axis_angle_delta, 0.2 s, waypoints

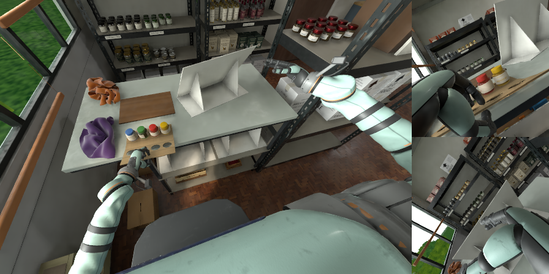R 462 -376 338, 42 90 10, 89 -40 -22, 81, tips 13 -10 103, 18 89 104, 3 90 105. L 428 112 40, 44 -39 -81, -87 3 -49, 6, tips 14 -22 91, 16 -45 92, 5 -37 62. Base. Camera 88 -24 585, 54 -18 -82, -30 -95 1

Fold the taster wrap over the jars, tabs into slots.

right position: 0.0 0.0 0.0
left position: 0.3 0.0 1.0; rotation: 0.24 0.97 -0.01 1.1; gripper: 0.0; thumb: 0.0 -0.7 -0.3; index: 0.0 0.3 -0.3; middle: 0.0 0.0 -0.2
base: 0.0 0.0 0.0
